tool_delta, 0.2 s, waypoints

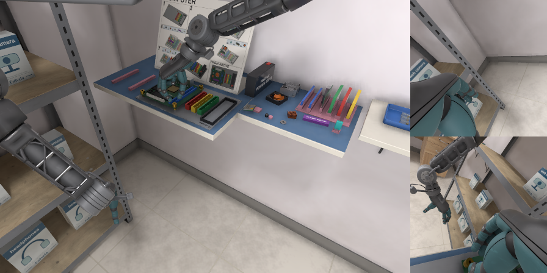R -101 427 719, 0 100 0, -98 0 -22, 17, tips 14 31 124, 23 62 125, 7 63 125, -10 40 65. L -307 732 498, 0 100 -1, 34 -1 -94, 96, tips 15 12 123, 21 -106 124, 4 -106 125, -13 -107 122. Camera 1364, 0 64 77, 100 0 0

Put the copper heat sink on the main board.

R502495496500500503516t501490500i500510500m499509500r500500500
